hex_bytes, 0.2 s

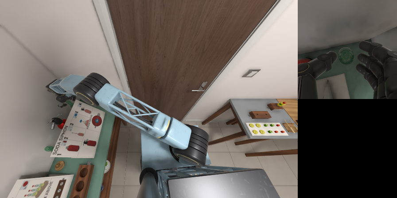R -747 783 471, -41 90 13, 26 -2 97, 46, tips 0 -35 176, 30 33 178, 0 34 178, -30 33 178. Base. Head -5 58. Camera 975, 0 85 53, 100 0 0

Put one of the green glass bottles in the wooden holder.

7E27FD844800800800B24800800800800800800800800800800800800800800800800800
